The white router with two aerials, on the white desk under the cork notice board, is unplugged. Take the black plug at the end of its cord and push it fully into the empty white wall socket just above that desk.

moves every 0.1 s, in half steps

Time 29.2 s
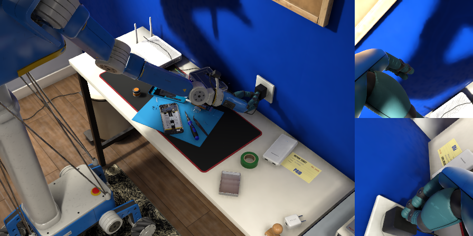C546 R559778545578514561554534423000t513547622i521546624m504548624e438725535 L461707624500600500425500434096t515512623i521394624m504394625e375679655

R521498526
R523498530
R526498532t508533478i498478486m501489493
R530496535t506527483i499483490m501491495
R532496539t504521488i500488494m500494497
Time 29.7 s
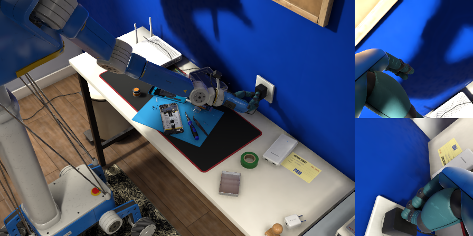C546 R560779545578513561554534423000t512546622i520544623m504548624e440724535 L460706623500600500425500434096t515512623i521394624m504394625e375679655

R535496541e531482504
R508512506499500502500t509536477i500480487m501488493e497502501
Rt511538476i501479487e495500504
Ri500477485m502487491
Rm501486491
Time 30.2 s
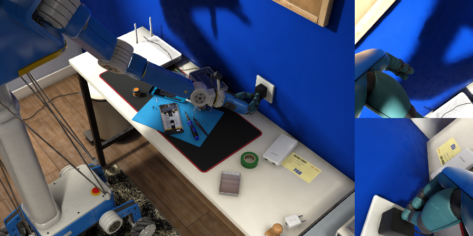C546 R560780544579514560553534423000t512547621i520543622m505549624e439725535 L461707625500600500425500434096t515512623i521394624m504394625e375679655

Rt509536477i498479486
hold
R507496507t509534478
R496496499t506524485i499488492m501493495
R480496486t503497499i502511502m500511501
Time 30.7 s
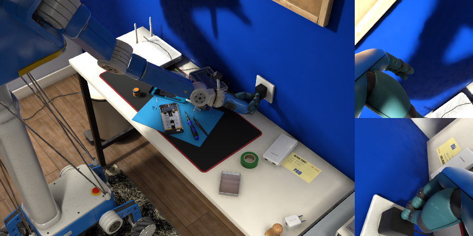C546 R560780545578514561554534423000t512548621i520544623m504550625e438725535 L462707624500600500425500434096t515512623i521394624m504394625e375679655

R457492463t501473502i503526504m499521502
R434486448t501467503i503527503m499523502
R424474441i501523502m500518501
R427464448t501488501i499511500
R440462457m501504499
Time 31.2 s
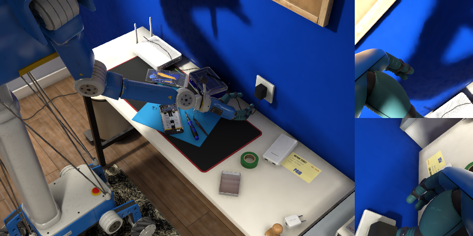C546 R546775533579514560553534422045t513517623i523576627m503577627e417736517 L461707624500600500425500434096t515512623i521394624m504394625e375679655

R454464471m501501499e447514425
R475478483i499500499e470508448
R490492493m500499500e490502476
Rt501501501e501500496
hold
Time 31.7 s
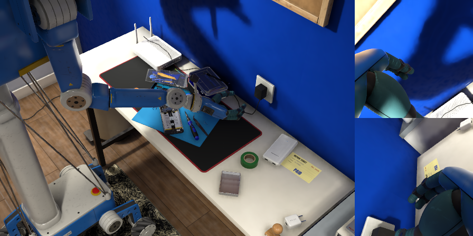C546 R540770529578514561554534423046t514516624i522577626m504577626e409737507 L462707625500600500425500434096t515512623i521394624m504394625e375679655

hold
hold
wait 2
R498502499
hold
hold
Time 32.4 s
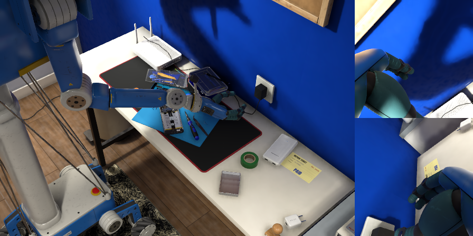C546 R540770528578514561554534423045t515517625i522577625m504577626e409737507 L462707625500600500425500434096t515512623i521394624m504394625e375679655

hold
hold
hold
hold
hold
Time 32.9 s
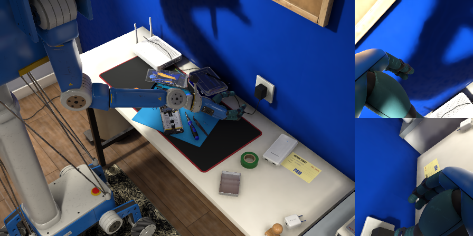C546 R540770528578514561554534423045t515517625i522577625m504577626e409737507 L462707625500600500425500434096t515512623i521394624m504394625e375679655

hold
hold
hold
hold
hold
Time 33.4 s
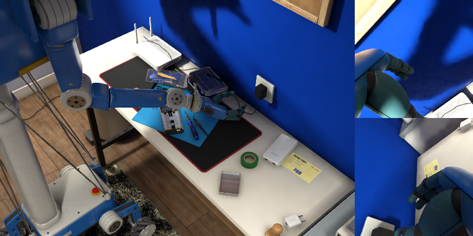C546 R540770528578514561554534423045t515517625i522577625m504577626e409737507 L462707625500600500425500434096t515512623i521394624m504394625e375679655

done
